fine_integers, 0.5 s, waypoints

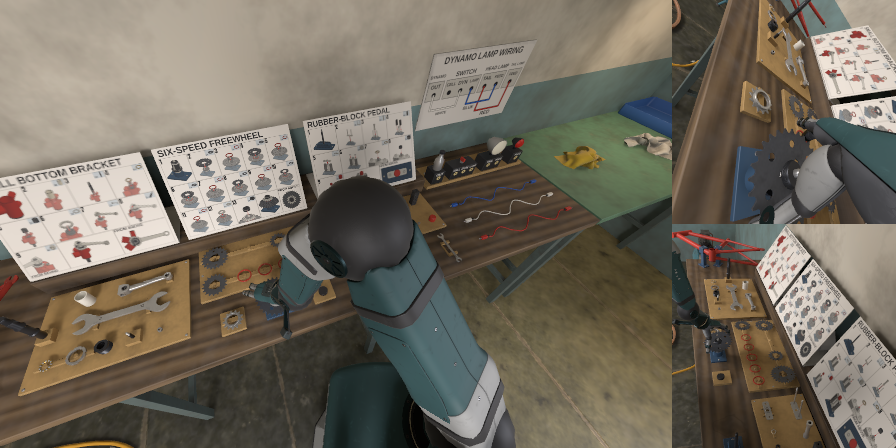R 323 385 65, 25 -9 -96, 24 97 -3, 96, tips 16 -7 122, 26 141 100, 4 130 119. Base. Camera 17 181 796, 64 7 -77, 10 -99 0
32269,38464,6463,3402,28544,-932,9600,1574,-696,12243,2594,14115,10013,401,13009,11852,0,0,0

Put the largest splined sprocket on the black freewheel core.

32198,38147,7667,3380,28532,-909,9600,1586,-472,12344,2591,14165,9983,402,12939,11891,-3,1,-2
